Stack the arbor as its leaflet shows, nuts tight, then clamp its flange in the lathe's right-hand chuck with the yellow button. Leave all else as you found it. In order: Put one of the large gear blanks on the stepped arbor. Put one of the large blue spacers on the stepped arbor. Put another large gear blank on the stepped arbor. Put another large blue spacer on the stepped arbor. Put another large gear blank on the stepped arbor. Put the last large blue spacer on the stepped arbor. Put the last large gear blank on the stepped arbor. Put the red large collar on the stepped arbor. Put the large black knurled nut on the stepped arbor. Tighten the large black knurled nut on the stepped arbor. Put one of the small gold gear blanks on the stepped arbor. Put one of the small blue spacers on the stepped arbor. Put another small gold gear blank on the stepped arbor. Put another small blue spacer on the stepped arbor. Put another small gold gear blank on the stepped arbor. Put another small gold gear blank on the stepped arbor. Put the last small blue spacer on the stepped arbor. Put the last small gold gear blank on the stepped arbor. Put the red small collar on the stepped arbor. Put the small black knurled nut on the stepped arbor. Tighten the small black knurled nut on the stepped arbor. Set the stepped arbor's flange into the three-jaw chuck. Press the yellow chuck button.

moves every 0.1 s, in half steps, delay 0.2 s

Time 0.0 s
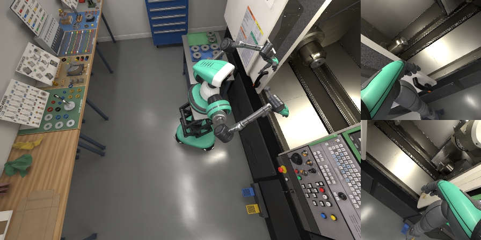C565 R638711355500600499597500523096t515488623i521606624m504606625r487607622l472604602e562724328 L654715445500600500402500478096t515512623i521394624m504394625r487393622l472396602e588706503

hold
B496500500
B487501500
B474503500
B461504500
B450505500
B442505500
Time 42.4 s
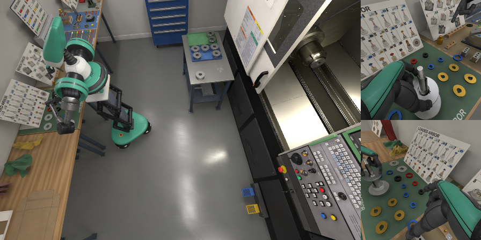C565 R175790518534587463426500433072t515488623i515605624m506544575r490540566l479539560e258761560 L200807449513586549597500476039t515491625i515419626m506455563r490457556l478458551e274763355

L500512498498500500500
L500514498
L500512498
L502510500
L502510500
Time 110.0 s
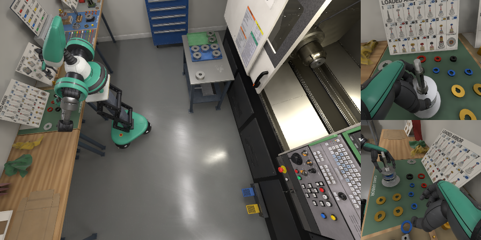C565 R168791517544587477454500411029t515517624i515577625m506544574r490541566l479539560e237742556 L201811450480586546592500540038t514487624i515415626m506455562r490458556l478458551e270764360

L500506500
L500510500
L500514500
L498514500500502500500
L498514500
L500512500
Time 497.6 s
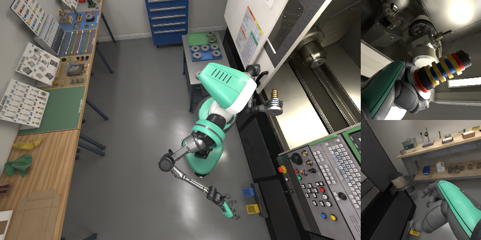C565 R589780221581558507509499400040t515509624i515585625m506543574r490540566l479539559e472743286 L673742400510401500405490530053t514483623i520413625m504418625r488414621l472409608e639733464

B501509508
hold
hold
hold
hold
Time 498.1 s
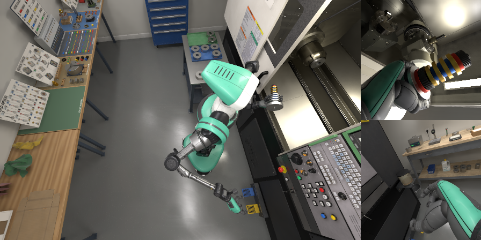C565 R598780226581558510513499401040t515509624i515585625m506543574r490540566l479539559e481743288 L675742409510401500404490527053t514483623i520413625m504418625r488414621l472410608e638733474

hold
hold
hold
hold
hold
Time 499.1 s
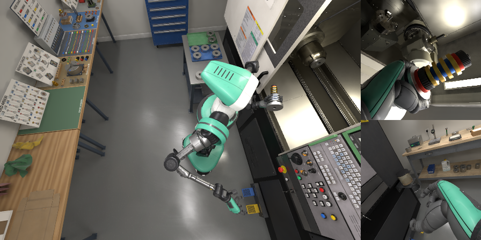C565 R597781226581557510513499401040t515509624i515585625m506543574r490540566l479539559e481743287 L674741408510401501404490527053t514483623i520413625m504418625r488414621l472410608e639733474

B506502500
B507502500
B508502500
B508503500
B509503500
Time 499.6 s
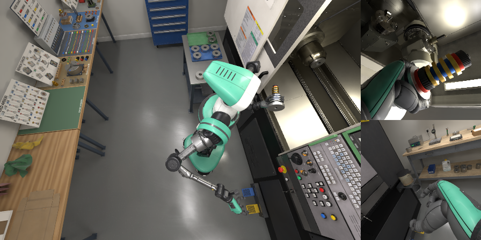C565 R600781225581558510513499401040t515509624i515585625m506543574r490540566l479539559e483743287 L677742408510401501404490527053t514483623i520413625m504418625r488414621l472410608e641733473

B510503500
B511504500
B510504500
B510504500
B511503500
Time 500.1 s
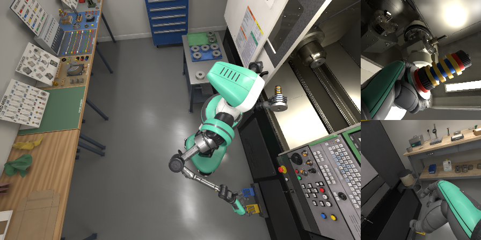C565 R605781224581558510513499401040t515509624i515585625m506543574r490540566l479539559e488743286 L682741407510401501404490527053t514483623i520413625m504418625r488414621l472410608e646733472

B511503500
B510503500
B509503499
B509503499
B508503500
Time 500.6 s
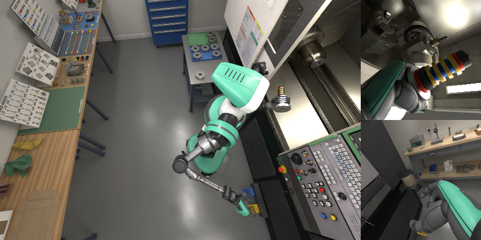C565 R610781223581558510513499401040t515509624i515585625m506543574r490540566l479539559e494743284 L687742405510401500404490527053t514483623i520413625m504418625r488414621l472410608e651733471

B507503500
B506502500
B505502500
B504501500
hold
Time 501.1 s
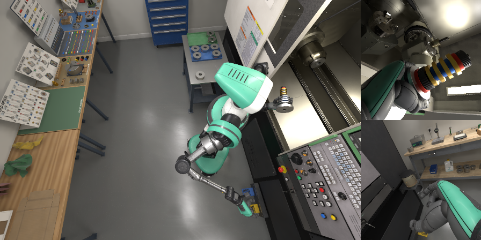C565 R614781222581558510512499401040t515509624i515585625m506543574r490540566l479539559e498743284 L692742404510401501404490527053t514483623i520413625m504418625r488414621l472410608e656733469

B501500500
B501501500
hold
B502501500
B504501500
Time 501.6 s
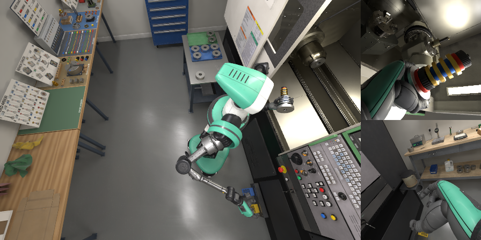C565 R615781221581557510512499401040t515509624i515585625m506543574r490540566l479539559e499743283 L693741404510401500404490527053t514483623i520413625m504418625r488414621l472410608e657733469

B506502500
B506502500
B507502500
B508502500
B509503500
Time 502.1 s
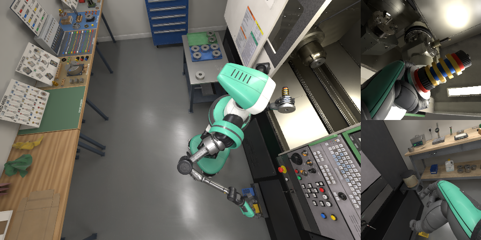C565 R618781221581558510512499401040t515509624i515585625m506543574r490540566l479539559e501743283 L695742403510401500404490527053t514483623i520413625m504418625r488414621l472410608e659733469

B510504500
B510504500
B510503500
B510503500
B511504500
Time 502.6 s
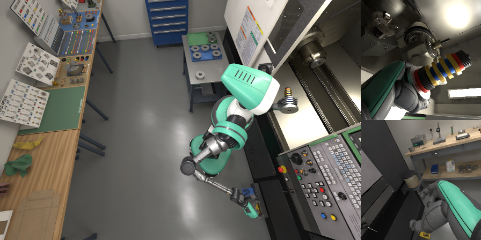C565 R622781220581558510512499401040t515509624i515585625m506543574r490540566l479539559e506743282 L700741402510401501404490527053t514483623i520413625m504418625r488414621l472410608e664733468

B511504500
B510503500
B509503500
B508503500
B508503500
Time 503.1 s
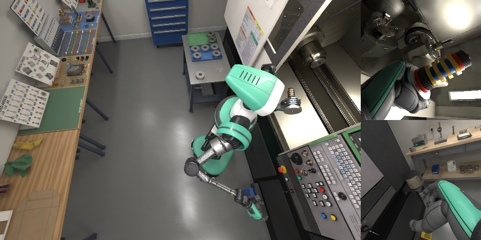C565 R628781218581558510512499401040t515509624i515585625m506543574r490540566l479539559e511743280 L705742401510401501404490527053t514483623i520413625m504418625r488414621l472410608e669733466

B507502499
B506502499
B504501500
B503501501
hold
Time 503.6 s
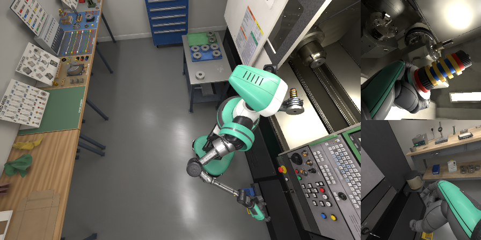C565 R632781217581558510512499401040t515509624i515585625m506543574r490540566l479539559e515743279 L710742399510401500404490527053t514483623i520413625m504418625r488414621l472410608e674733465

hold
B501500500
B503501500
B505502499
B506502499
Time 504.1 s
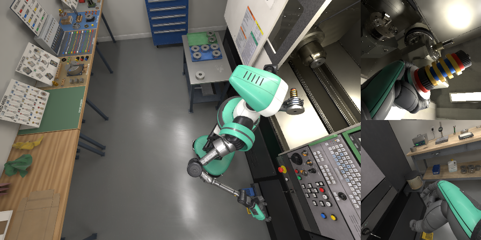C565 R632780217581557510512499401040t515509624i515585625m506543574r490540566l479539559e516743279 L710741400510401501404490527053t514483623i520413625m504418625r488414621l472410608e674733465

B507502500
B508503500
B509503500
B510503500
B510503500
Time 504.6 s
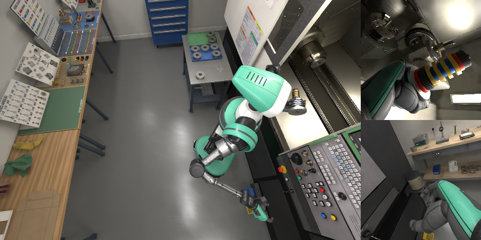C565 R636781216581558510512499401040t515509624i515585625m506543574r490540566l479539559e519743278 L714742398510401500404490527053t514483623i520413625m504418625r488414621l472410608e678733464

B510504500
B510503500
B510503500
B509503500
B508503500
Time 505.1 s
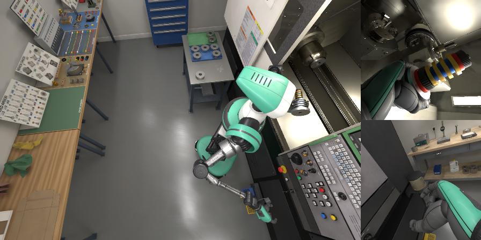C565 R641781215581558510512499401040t515509624i515585625m506543574r490540566l479539559e525743277 L719742397510401500404490527053t514483623i520413625m504418625r488414621l472410608e683733463

B507502500
B506502500
B504502500
hold
hold
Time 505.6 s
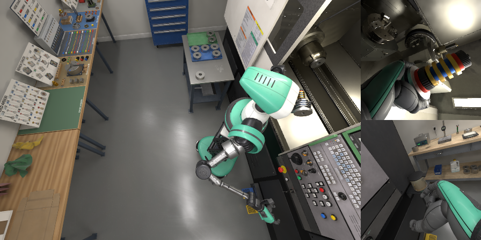C565 R645781214581558510512499401040t515509624i515585625m506543574r490540566l479539559e529743276 L723742396510401500404490527053t514483623i520413625m504418625r488414621l472410608e687733462

hold
hold
hold
hold
Rt505503501i500503500m500500501
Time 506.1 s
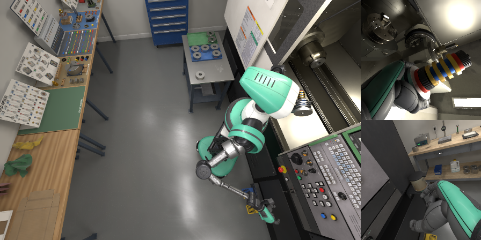C565 R645780214581558510512499401040t515509624i515585625m506543574r490540566l479539559e529743276 L723741396510401501404490527053t514483623i520413625m504418625r488414621l472410608e688733462

Rt530519499i502516498m499499515r500499505l500500501
Rt551542486i506538489m497529545r498509535l499500516
Rt550564468i508549477m497581544r494551554l492520540
Rt521572455i508538479m499603516r493595533l483562538
Rt490559460i507519486m501580488r494596498l480578513
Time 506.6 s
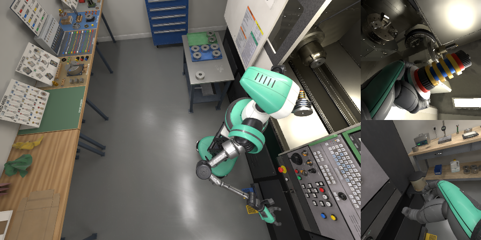C565 R645781214581558510512499401032t555534620i518610620m505552606r490540587l479538568e529743276 L723742396510401500404490527053t514483623i520413625m504418625r488414621l472410608e688733462

Rt482535475i504508493r498560477l484562489
Rt493511491i501500500m500508493l494527485
Rt498496503i494479516m499480512r500497503l498506495
Rt495479512i491445528m499432515r502455521l503480512
Rt483465513i492421521m501403483r505410505l513439509
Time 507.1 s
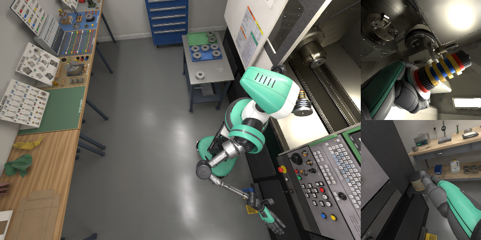C565 R645781214581558510512499401026t559602574i526639602m504647608r483644599l458618589e529743276 L723742396510401500404490527053t514483623i520413625m504418625r488414621l472410608e688733462

Rt471455504i497429507m503420456r507408466l518426483
Rt471461495i500457497m502461453r506441449l515443459
Rt480475496i501484497r503482462
Rt490489497m500499492l504496481
Rt497497498i501496499r500500494
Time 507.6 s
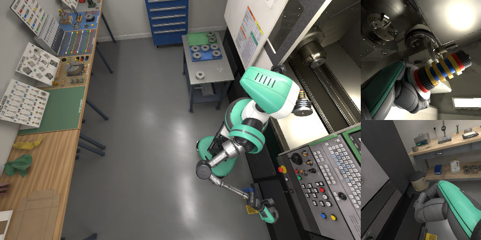C565 R645781214581558510512499401000t533558585i517553626m506545582r490542582l474542579e529743276 L723742396510401500404490527053t514483623i520413625m504418625r488414621l472410608e688733462

R504494500t498498499i500498499l500500498 L506486498499498503500
R516482499501502497500t498498499i500498499 L524492496500496507500
R533466500501504494500t498498499i500499500 L547498496499494513500
R548454500500506493500i500499500 L572504494499492520500
R558446501500506493500 L588506493496490524500
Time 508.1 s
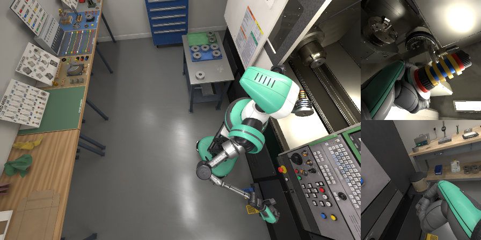C565 R648778214582557509511499401000t522545582i517548624m506544575r490540566l477538560e530744275 L727743396514401500404487525053t514483623i520413625m504418625r488414621l472410608e688733461

R559444500502506492500t500500499i500499500e540522467 L596508493498490527500
R559444500501506490500e542516461 L596508493498490527500
R557444499501508490500e545512459 L594508494498490527500
R556444502502508492500i500501500 L594506494498488527500
R558440501502506492500 L597504495500488529500
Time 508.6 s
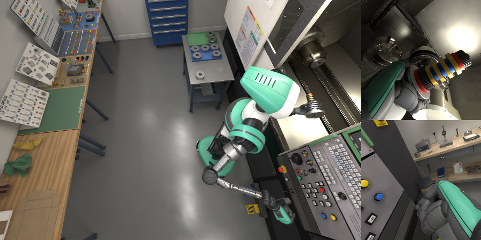C565 R663764214586551504506499400000t521544580i517547624m506544575r490540566l477538560e539750268 L751749395534406503407467517053t515483623i521413625m504418625r488414621l473409608e689737459

R558442501501506490500 L598504494500490529500
R558444501501506490500i500502501 L598506494500490529500
R549450502500506493500i500502501e553496464 L596504493497488528500
R536460501501504494500 L596502493497488528500
R519474500500502496500 L596502493500490529500e524516463
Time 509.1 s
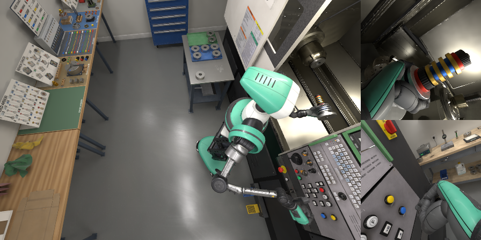C565 R679750215590544499499500400000t521544580i518546624m506544575r490540566l477538560e553752258 L777756393555417507416446508052t515482623i521412625m504418625r488414621l473409608e691744454

R504488500 L597502495500490529500e528514458
L594500494498490527500e529514453
L591498494497492525500e530514447
L584494491500494522500e531508444
L580492487499494517500t502473494r500505501e531504442
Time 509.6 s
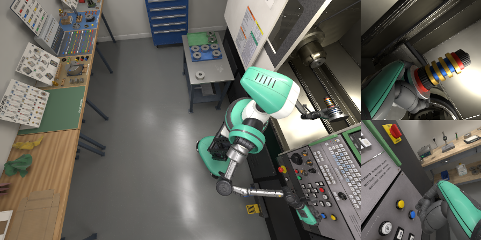C565 R684745215590543498498500400000t521544580i518547624m506544575r490540566l477538560e560751254 L803763392571431514431428501052t515482623i521411625m504418625r488413621l473409608e697751442

L571488485499496513500e530500440
L566486484498498511500e529498441
L560482483498498508500e528492439
L556480483e528488437
L549480483e523484440
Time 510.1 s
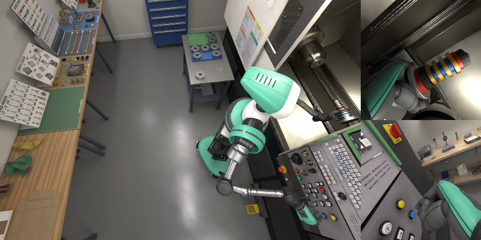C565 R684745215590543498498500400000t521544580i518547624m506544575r490540566l477538560e560751254 L823766389578440517439421498052t515481623i521411625m504418625r488413621l473409608e704754426

L542478485e519482445
L527478487498502504500e516484461
L512478492e508490483
Le504492500
hold
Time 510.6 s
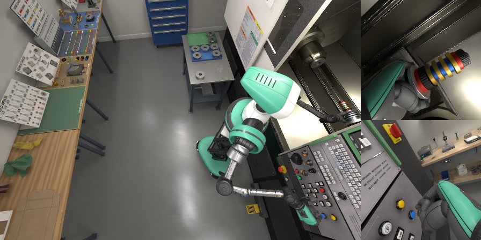C565 R684745215590543498498500400000t521544580i518547624m506544575r490540566l477538560e560751254 L833766385578440518440420498052t516481623i521411625m504418625r488413621l473409608e709751411

hold
hold
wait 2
R489496498
R487496499
hold
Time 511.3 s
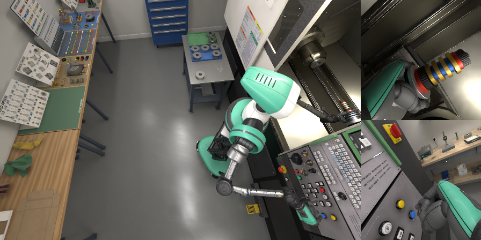C565 R684745215590543498498500400000t521544580i518547624m506544575r490540566l477538560e560751254 L834765385579441517440420498052t516481623i521411625m504418625r488413621l473409608e709751411

hold
hold
R494498499 L496482498
R498496497 L494480494
R501494497 L493478493
R503494498 L492478491
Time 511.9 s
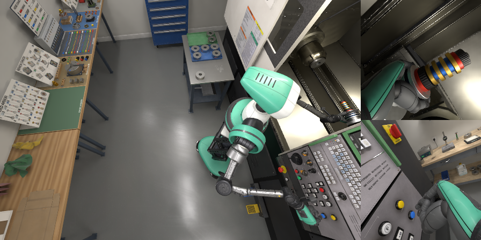C565 R684745214590543498498500400000t521544580i518547624m506544575r490540566l477538560e559751254 L834765385579441517440420498052t516481623i521411625m504418625r488413621l473409608e709751411

R503496498502500499500 L494478490
R503496498 L494478490
R502494496 L494478490
R502494496 L492476491
R503494498 L492478491
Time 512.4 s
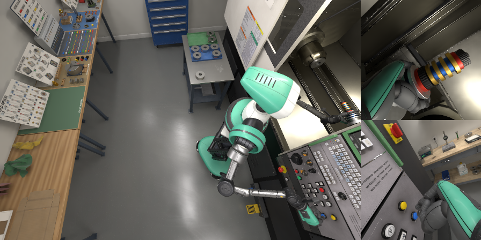C565 R686744214591542498498500400000t521544580i518547624m506544575r490540566l477538560e562752253 L833764383579441517440420498052t516481623i521411625m504418625r488413621l473409608e709751411

R503496498 L492476491
R503494498 L494478490
R503494498 L495478489
R503494498 L497480488498500504500
R502494496 L497482488
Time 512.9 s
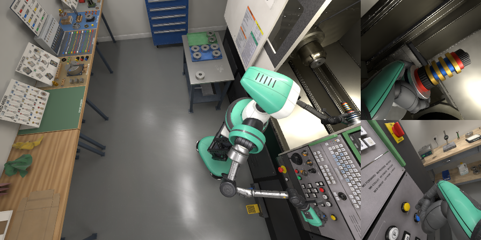C565 R689743213591542498498500400000t521544580i518547624m506544575r490540566l477538560e566753252 L831762380579441517440420498052t516481623i521411625m504418625r488413621l473409608e709752411

R502496499 L499482487
R501494497 L499484487
R501496497 L499482487
L497484488
L497482488
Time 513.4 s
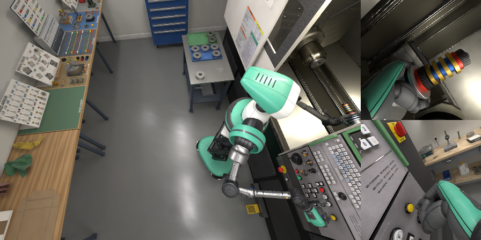C565 R692743213590542498498500400000t521544580i518547624m506544575r490540566l477538560e569753251 L832762377579442517441419498052t516481623i521411625m504418625r488413621l473409608e709751408

L498482489
L499482487
L499482484
L500482478
L501482476
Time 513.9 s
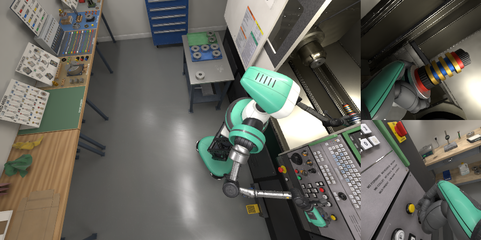C565 R693742213591542498498500400000t521544580i518547624m506544575r490540566l477538560e570754251 L832762375579442517441419498052t516481623i521411625m504418625r488413621l473409608e710751406

L498484497498500501500 B500500500
hold
L496484498
hold
hold
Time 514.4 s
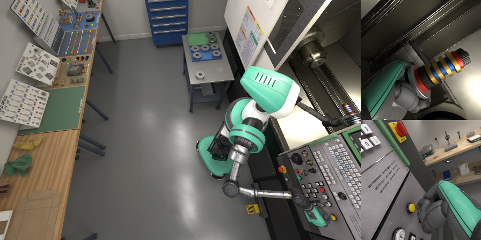C565 R693743213591542498498500400000t521544580i518547624m506544575r490540566l477538560e570754251 L832763375579442516441419497052t517481623i521411625m504418625r489413621l473409608e710751406

hold
L497480495
L497480492496500500500
L499480487494502499500
L499480484
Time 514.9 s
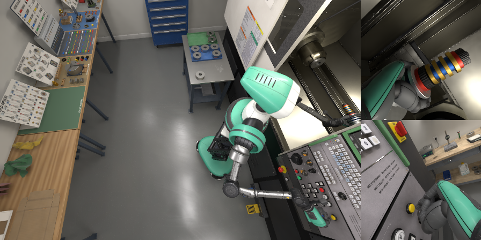C565 R693743213591542498498500400000t521544580i518547624m506544575r490540566l477538560e570754251 L832763375579442517441419497052t517481623i521411625m504418625r489413621l473409608e710751406

L498480482
hold
L498478482
hold
hold
hold
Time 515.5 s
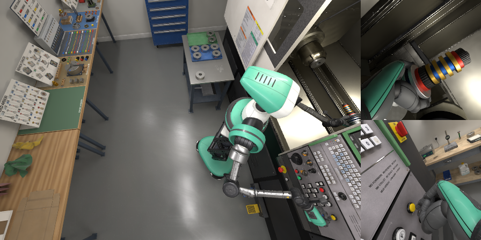C565 R693742213591542498498500400000t521544580i518547624m506544575r490540566l477538560e570754251 L832763375579441517440420498052t518481623i522411625m504418625r489413621l473409608e710751405

L495480482
L495480482494502499500
L496482479
L496482479
hold
hold
